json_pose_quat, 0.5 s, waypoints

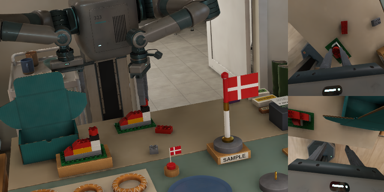R 402 -285 140, 1 0 -100, -13 -99 0, 80. L 543 -24 110, 0 0 -100, 79 -61 0, 30. Base. Camera 2251 -619 832, -88 31 -36, 37 92 -10
{"right": {"position": [0.402, -0.285, 0.140], "rotation": [0.002, 0.998, -0.064, 0.003], "gripper": 0.080}, "left": {"position": [0.543, -0.024, 0.110], "rotation": [0.000, 0.898, 0.440, 0.001], "gripper": 0.030}, "base": [0.000, 0.000, 0.000]}

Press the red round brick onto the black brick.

{"left": {"position": [0.543, -0.024, 0.095], "rotation": [0.000, 0.896, 0.443, 0.001], "gripper": 0.000}}
